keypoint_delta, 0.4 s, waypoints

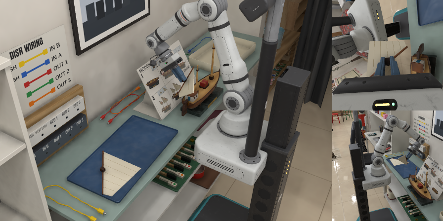R 79 933 1556, 58 73 -35, -54 67 51, 13. Base. Camera 1224, 0 58 81, 100 0 0

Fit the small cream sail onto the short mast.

R558468551488508499515486498 B500500500
